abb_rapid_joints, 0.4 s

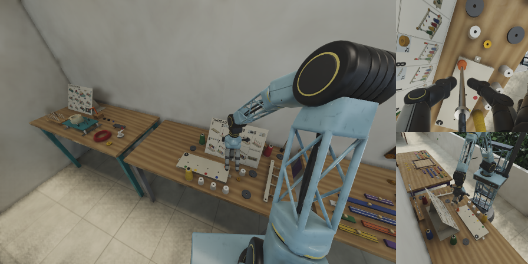R joints 19 25 24 117 -15 41 -162, 624 15 142, 0 0 -100, -100 4 0, 20, tips 0 -22 176, 30 125 157, 0 20 178, -30 125 157. Torso joints 487. Base. Camera 25 206 827, 77 3 -64, 3 -100 0
MoveAbsJ [18.6,25.0,24.2,117.1,-15.5,40.8,-162.3], vmax, fine, tool0;
g_MoveTo 19.6;
Set_thumb [0.0,-22.5,176.0];
Set_index [30.3,124.6,156.7];
Set_middle [0.0,20.5,178.3];
Set_ring [-30.3,124.6,156.9];
Set_torso [486.9];
Set_base [0.0,0.0,0.0];

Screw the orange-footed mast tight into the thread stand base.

MoveAbsJ [18.5,25.1,24.1,117.1,-15.5,40.7,-162.1], vmax, fine, tool0;
g_MoveTo 9.4;
Set_thumb [0.0,-17.5,176.0];
Set_index [30.3,124.0,157.4];
Set_middle [0.0,15.5,178.3];
Set_ring [-30.3,125.1,156.4];
